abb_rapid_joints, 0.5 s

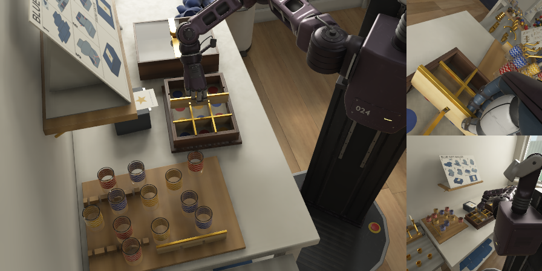R joints 88 132 -110 99 127 -64 -91, 133 -491 82, -2 0 -100, 74 68 -2, 0, tips 13 34 104, 18 48 104, 3 47 106, -8 34 56, -18 33 50. Torso joints 633. Base. Camera 956 -32 1102, -54 -29 -79, -48 88 0
MoveAbsJ [87.8,131.5,-110.4,99.4,127.0,-63.8,-91.0], vmax, fine, tool0;
g_MoveTo 0.4;
Set_thumb [13.2,34.4,104.3];
Set_index [18.4,47.8,103.9];
Set_middle [2.9,46.9,105.6];
Set_ring [-8.2,33.6,55.5];
Set_little [-18.0,32.7,50.3];
Set_torso [633.1];
Set_base [0.0,0.0,0.0];

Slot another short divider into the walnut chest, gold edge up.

MoveAbsJ [89.4,130.4,-113.5,97.4,127.1,-63.1,-92.4], vmax, fine, tool0;
g_MoveTo 0.0;
Set_thumb [13.4,46.9,99.5];
Set_index [17.9,42.1,101.7];
Set_middle [3.4,41.3,103.0];
Set_ring [-8.6,33.6,55.4];
Set_little [-17.8,32.7,50.4];
Set_base [0.2,-0.1,0.0];
